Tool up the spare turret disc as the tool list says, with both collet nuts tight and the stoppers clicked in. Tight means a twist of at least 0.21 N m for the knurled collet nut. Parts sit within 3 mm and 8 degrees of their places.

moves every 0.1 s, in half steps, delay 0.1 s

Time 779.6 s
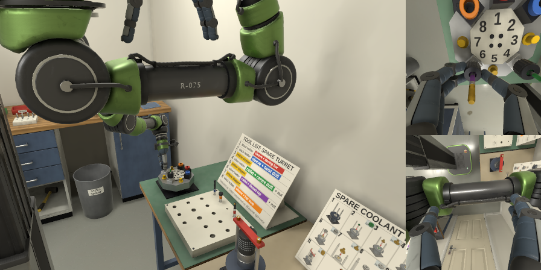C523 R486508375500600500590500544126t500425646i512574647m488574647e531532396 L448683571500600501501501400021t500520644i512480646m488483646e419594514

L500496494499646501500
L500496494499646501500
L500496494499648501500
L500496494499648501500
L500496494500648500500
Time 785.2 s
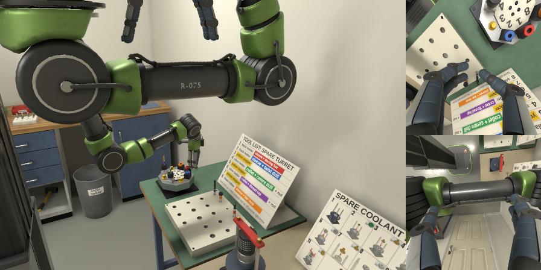C523 R486508375500600500590500544126t500425646i512574647m488574647e531532396 L495661529499600500526500597020t500519645i512482647m488482647e418615467

L608512401
L607518403499498499500
L607524403
L605530404500498500500
L604536406
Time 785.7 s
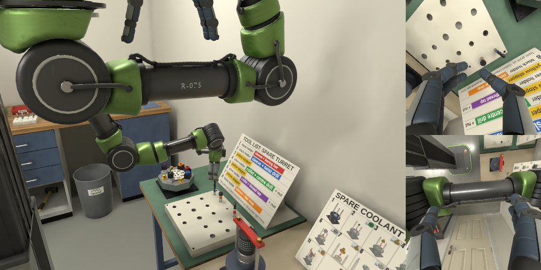C523 R486508375500600500590500544126t500425646i512574647m488574647e531532396 L517665509500600500524500597021t500520645i512481647m488481647e432610465

L596546411
L576560429499498499500
L551576452
L525596474
L508602488
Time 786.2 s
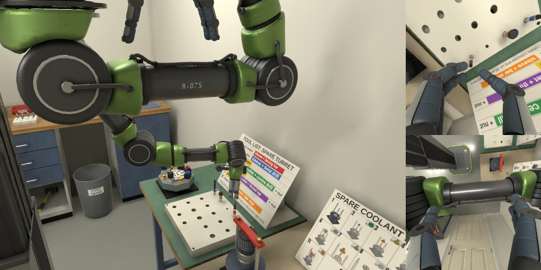C523 R486508374500600500590500544126t500425646i512574647m488574647e531532396 L534677494499600500523501597021t500520645i512481647m488481647e448603463

L498590496
L497566500
L497540500
L497522500
hold
